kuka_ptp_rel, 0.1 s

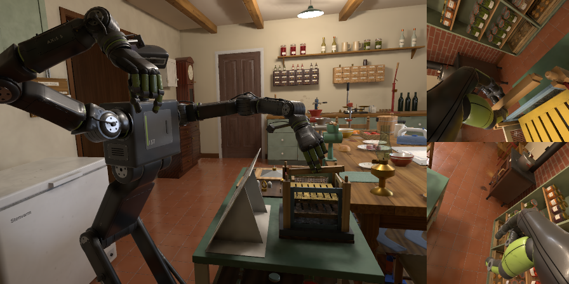R joints 10 116 26 110 111 -79 30, 376 -359 487, 0 0 -100, 100 0 0, 22, tips 15 21 124, 15 72 125, 6 43 74, -10 40 66, -21 39 60. L joints 98 25 -101 62 107 -45 -46, 676 100 252, 37 13 -92, -33 94 0, 12, tips 15 -33 125, 24 -60 126, 6 -61 126, -10 -41 64, -21 -40 58. Torso joints 439. Base. Camera 846 -871 514, -49 85 -17, 87 49 -4

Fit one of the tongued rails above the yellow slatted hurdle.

R: GRIP(21.5)
L: PTP_REL {A1 -0.53, A2 0.10, A3 -0.07, A4 0.22, A5 -0.37, A6 0.53, A7 0.11}
L: GRIP(8.9)
L: SET_middle({middle_x 0.2, middle_y -1.0, middle_z 0.1})
